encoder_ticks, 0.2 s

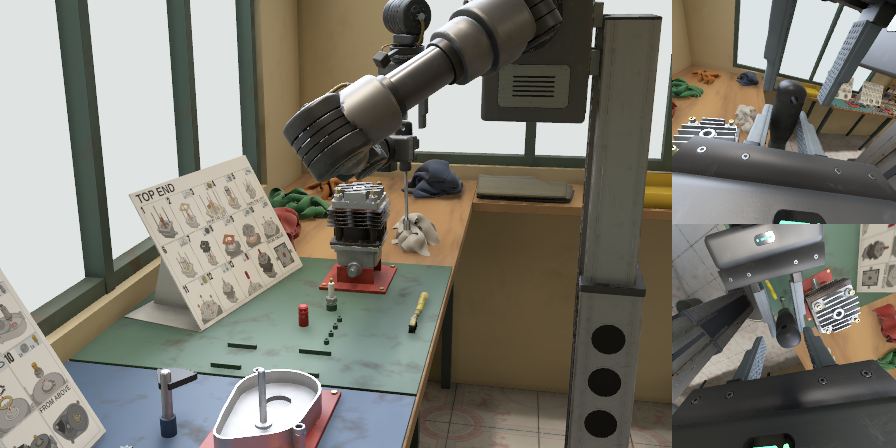R joints 119 -6 -102 131 -60 14 -31, 296 -6 1186, -2 -3 -100, 98 -20 -1, 52. L joints 58 43 -102 126 -3 14 -128, 301 -6 1140, -20 -98 -8, -98 20 5, 33. Torso joints 917. Base. Camera 6 1567 1435, 26 -92 -28, -96 -27 -1
3402,1975,892,3540,1361,2208,1698,52,2708,2536,893,3482,2017,2202,586,33,917,0,0,2048

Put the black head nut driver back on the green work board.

3428,2003,913,3544,1357,2246,1687,52,2757,2532,891,3477,1949,2135,743,0,917,0,0,2048
